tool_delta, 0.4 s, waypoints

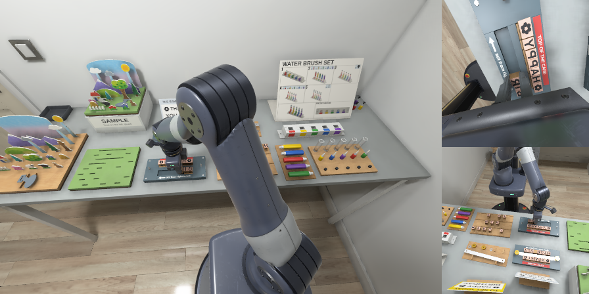R -171 634 393, 0 100 0, -7 0 100, 19. Base. Camera 685, 0 78 62, 100 0 0

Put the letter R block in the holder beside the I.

R497500509500500500481 B500500500
